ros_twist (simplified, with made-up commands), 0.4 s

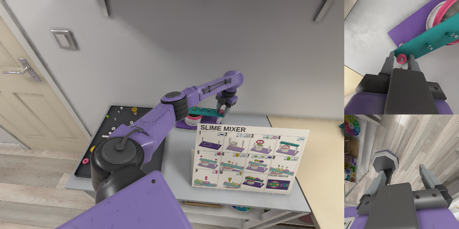R 347 -376 304, 0 0 -100, 0 -100 0, 94. L 645 426 116, 0 0 -100, -11 99 0, 39. Base. Head 58 46. Camera 93 68 712, 37 59 -72, 85 -53 0

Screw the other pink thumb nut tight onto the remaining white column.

right_twist: {linear: {x: 0.000, y: 0.000, z: 0.000}, angular: {x: 0.00, y: 0.00, z: 0.00}}
right_gripper: {position: 0.094}
left_twist: {linear: {x: -0.073, y: 0.023, z: 0.115}, angular: {x: 0.00, y: 0.00, z: 0.29}}
left_gripper: {position: 0.044}
cmd_vel: {linear: {x: 0.000, y: 0.000}, angular: {z: 0.000}}
head: {pan: 0.00, tilt: 0.00}
